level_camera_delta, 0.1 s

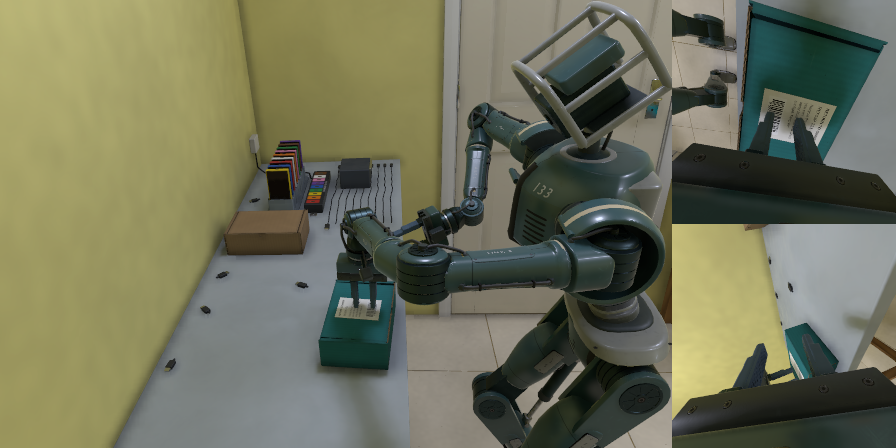R 114 757 1271, -94 27 -22, 27 96 5, 50. L 10 777 1052, 0 100 1, -99 0 16, 28. Base. Camera 874, -3 48 88, 100 7 0

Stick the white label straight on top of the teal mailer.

R500499500 L502475475500500500507 B500500500
